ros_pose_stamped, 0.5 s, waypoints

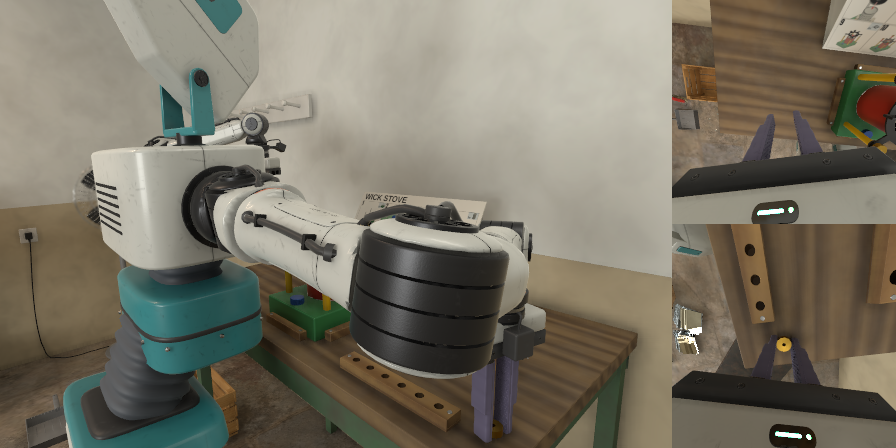R 292 -451 14, 0 0 -100, 96 -26 0, 26. L 374 319 217, 1 0 -100, 26 -97 0, 35. Base. Camera -178 -694 398, 62 76 -18, 77 -64 -3
right_pose: {position: {x: 0.2924, y: -0.4507, z: 0.0144}, orientation: {x: 0.795, y: 0.607, z: 0.001, w: 0.001}}
right_gripper: {position: 0.0259}
left_pose: {position: {x: 0.3742, y: 0.3190, z: 0.2174}, orientation: {x: -0.992, y: -0.129, z: -0.003, w: 0.001}}
left_gripper: {position: 0.0349}
base: {forward: 0.0000, left: 0.0000, turn_left: 0.000}

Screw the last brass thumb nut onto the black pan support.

right_pose: {position: {x: 0.2950, y: -0.4216, z: 0.0527}, orientation: {x: 0.753, y: 0.658, z: 0.002, w: 0.002}}
right_gripper: {position: 0.0163}
left_pose: {position: {x: 0.3741, y: 0.3186, z: 0.2180}, orientation: {x: -0.992, y: -0.129, z: -0.003, w: 0.000}}
base: {forward: -0.0001, left: 0.0000, turn_left: 0.000}
